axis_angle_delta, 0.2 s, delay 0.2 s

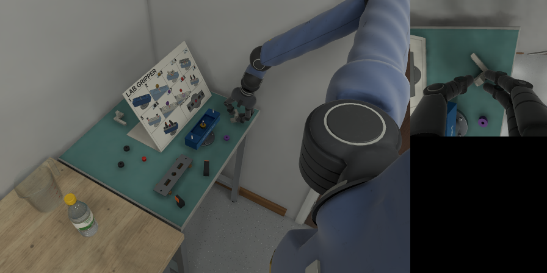R 117 -939 42, 14 -22 -97, -83 50 -24, 20, tips 0 -22 177, 15 21 178, -15 21 178. Base. Camera 313 60 1071, -4 -65 -76, -100 5 0

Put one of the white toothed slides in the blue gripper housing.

position: 0.0 0.0 0.0; gripper: 0.7; thumb: 0.0 0.7 0.0; index: 0.0 -0.5 0.0; middle: 0.0 -0.7 0.0
base: 0.0 0.0 0.0
